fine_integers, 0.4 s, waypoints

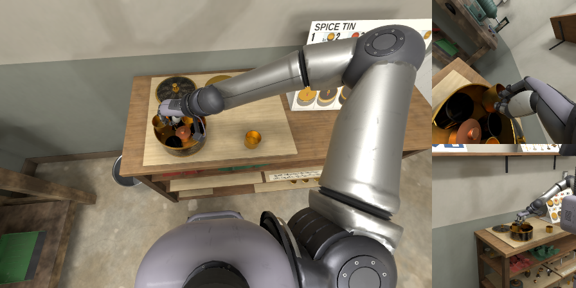R 431 115 122, 13 27 -95, 28 91 30, 0, tips 13 33 104, 20 45 106, 6 46 105, -8 35 47. Base. Head -5 64. Camera 113 -7 593, 44 -4 -90, -9 -100 0
43149,11514,12172,4572,29817,4391,0,1328,3310,10409,2025,4476,10581,562,4606,10499,-810,3539,4739,0,0,0,-873,11154

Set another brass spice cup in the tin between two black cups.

43165,11696,8784,4533,29709,4488,0,1409,4288,10085,1908,3994,10411,459,4151,10327,-805,3463,4810,2,2,-3,-871,11144
